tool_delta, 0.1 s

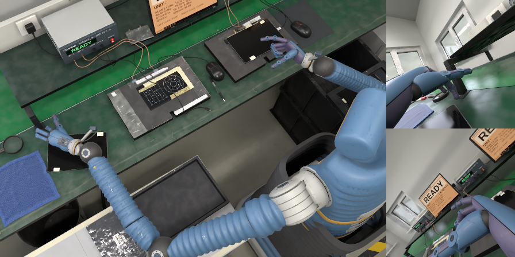R 365 1433 998, -97 -4 -23, -23 3 97, 85, tips 15 -27 139, 15 111 142, 6 34 81, -9 31 71. L -535 1652 722, -58 67 46, 73 68 -6, 0, tips 85 -62 121, 21 -39 134, 6 -80 142, -10 -81 138. Camera 1678, 4 91 41, 100 -4 0

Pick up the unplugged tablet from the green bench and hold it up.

R500500500500500500501t500500500i500500500m500500500r500500501 L500500500500500500500t500500500m500500500r500500500
